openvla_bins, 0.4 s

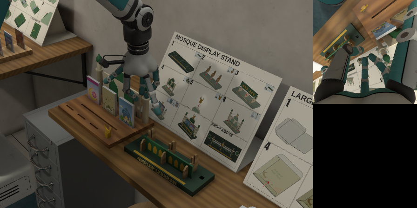R -48 -29 1222, 1 81 59, 71 -42 56, 20, tips 0 -18 147, 113 -37 129, 10 15 147, -11 15 147, -112 -36 130. Base. Camera 811, 4 -84 -54

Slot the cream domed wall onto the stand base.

92 80 166 126 130 131 32 128 128 128 128 128 128 128 128 128 128 128 128 128 128 128 128 128 128
